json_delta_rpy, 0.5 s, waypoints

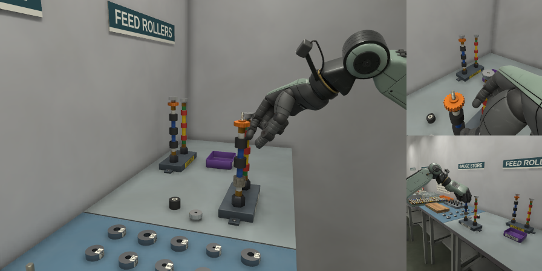R 545 -162 186, 57 5 -82, 9 -100 0, 26, tips 19 25 149, 20 89 150, 8 52 90, -13 49 80. Base. Camera 724 454 338, -9 -97 -23, -100 9 2

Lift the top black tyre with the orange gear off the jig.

{"arm": {"position": {"x": 30.5, "y": 2.0, "z": -2.2}, "rotation": {"roll": 0.0, "pitch": 0.1, "yaw": 0.0}, "grip": 0.13, "thumb": {"thumb_x": 0.1, "thumb_y": 7.9, "thumb_z": 0.0}, "index": {"index_x": 0.2, "index_y": -7.0, "index_z": 0.1}, "middle": {"middle_x": -0.1, "middle_y": 0.1, "middle_z": 0.2}, "ring": {"ring_x": 0.0, "ring_y": 0.0, "ring_z": 0.1}}, "base": {"forward": 0.2, "left": 0.0, "turn_left": 0.0}}
